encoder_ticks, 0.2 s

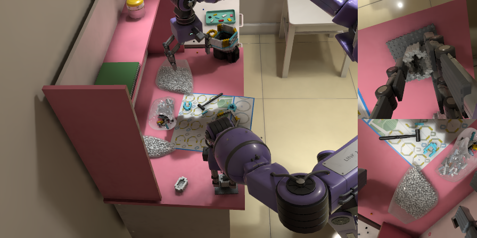R joints 144 69 -106 78 -67 84 -83, 699 -220 231, 0 0 -100, 89 45 0, 128. L joints 117 73 -93 110 92 -72 58, 565 164 40, -3 0 -100, 7 100 0, 31. Torso joints 290. Camera 531 787 1074, 16 -64 -75, -99 -11 -12
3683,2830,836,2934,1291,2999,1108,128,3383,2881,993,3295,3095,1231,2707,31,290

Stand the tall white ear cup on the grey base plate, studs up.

3683,2830,837,2934,1292,2999,1107,128,3377,2878,992,3295,3089,1236,2709,29,290
